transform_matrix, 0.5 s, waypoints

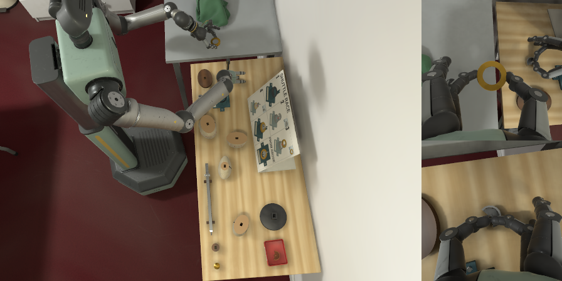R 636 63 17, 29 45 -84, 93 -35 13, 0, tips 0 -11 129, 23 78 145, 0 6 131, -23 80 145. L 603 240 131, 65 -21 -73, -31 -95 0, 46, tips 0 33 144, 23 -78 145, 0 -31 146, -23 -78 145. Base. Camera 320 -832 1548, 7 35 -94, 96 -28 -4
right matrix: 0.239 0.927 0.290 0.636 0.820 -0.352 0.452 0.063 0.521 0.130 -0.844 0.017; gripper: 0.000; thumb: 0.000 -0.011 0.129; index: 0.023 0.078 0.145; middle: 0.000 0.006 0.131; ring: -0.023 0.080 0.145
left matrix: 0.699 -0.305 0.647 0.603 -0.223 -0.952 -0.209 0.240 0.680 0.002 -0.733 0.131; gripper: 0.046; thumb: 0.000 0.033 0.144; index: 0.023 -0.078 0.145; middle: 0.000 -0.031 0.146; ring: -0.023 -0.078 0.145
base: 0.000 0.000 0.000

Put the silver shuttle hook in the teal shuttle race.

right matrix: 0.239 0.927 0.290 0.636 0.820 -0.353 0.452 0.064 0.521 0.130 -0.844 0.018; gripper: 0.014; thumb: 0.000 -0.018 0.129; index: 0.023 0.099 0.132; middle: 0.000 0.014 0.131; ring: -0.023 0.098 0.133
left matrix: 0.699 -0.305 0.647 0.603 -0.224 -0.952 -0.208 0.240 0.680 0.000 -0.734 0.131; gripper: 0.031; thumb: 0.000 0.001 0.132; middle: 0.000 0.016 0.123
